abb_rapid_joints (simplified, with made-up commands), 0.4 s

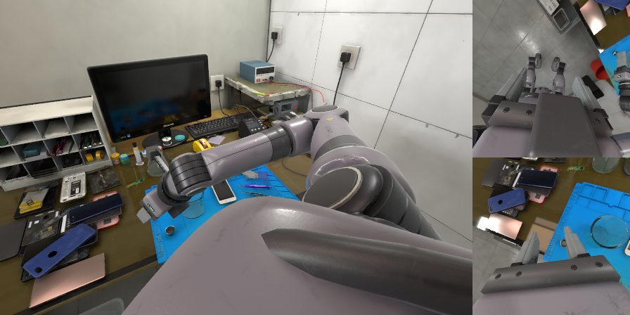R joints 44 80 -59 132 37 -65 -110, 436 -347 881, 65 -7 -76, -13 -99 -2, 51. L joints 125 6 -95 77 -56 97 -109, 404 -2 1119, 0 0 -100, 0 -100 0, 94. Torso joints 335. Camera 96 -81 1279, 35 -76 -55, -91 -42 0
T_ROB_R: MoveAbsJ [43.8,80.1,-58.8,132.3,37.4,-64.6,-110.4], v10, fine, tool0;
T_ROB_R: g_MoveTo 51.2;
T_ROB_L: MoveAbsJ [124.5,6.0,-94.9,76.8,-56.3,96.8,-108.7], v10, fine, tool0;
T_ROB_L: g_MoveTo 94.0;
Set_torso [334.8];

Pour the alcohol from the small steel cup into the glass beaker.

T_ROB_R: MoveAbsJ [38.3,75.0,-61.9,128.1,25.6,-68.7,-97.8], v150, fine, tool0;
T_ROB_R: g_MoveTo 46.1;
